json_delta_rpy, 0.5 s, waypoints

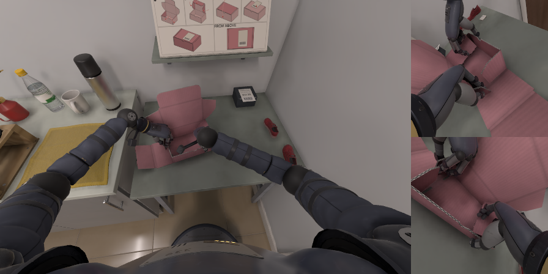R 527 -13 56, 6 -18 -98, 94 34 -1, 60, tips 15 11 124, 23 86 125, 7 85 125, -10 40 65, -22 39 59. L 546 169 40, 4 0 -100, -9 100 -1, 0, tips 13 -38 123, 23 -48 125, 5 -50 123, -10 -43 54, -22 -42 51. Base. Head -3 54. Camera 117 -5 671, 59 -3 -81, -5 -100 0

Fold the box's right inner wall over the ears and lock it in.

{"right": {"position": {"x": 8.1, "y": 1.6, "z": 2.0}, "rotation": {"roll": -2.2, "pitch": 2.7, "yaw": 1.2}, "grip": 0.46, "thumb": {"thumb_x": 0.0, "thumb_y": 7.0, "thumb_z": -0.1}, "index": {"index_x": 0.0, "index_y": -7.2, "index_z": 0.0}, "middle": {"middle_x": -1.0, "middle_y": -7.9, "middle_z": 0.0}, "ring": {"ring_x": 0.0, "ring_y": -0.1, "ring_z": -4.2}, "little": {"little_x": 1.7, "little_y": 0.8, "little_z": -2.8}}, "left": {"position": {"x": 0.0, "y": 5.0, "z": -17.6}, "rotation": {"roll": 0.2, "pitch": 2.0, "yaw": 0.1}, "thumb": {"thumb_x": 6.0, "thumb_y": -32.0, "thumb_z": -16.2}, "index": {"index_x": -4.7, "index_y": 16.2, "index_z": -8.1}, "middle": {"middle_x": -0.6, "middle_y": 12.6, "middle_z": -6.9}, "ring": {"ring_x": -0.3, "ring_y": 0.8, "ring_z": 1.7}, "little": {"little_x": 0.7, "little_y": 0.4, "little_z": 0.1}}, "head": {"pan": -0.1, "tilt": 0.0}}
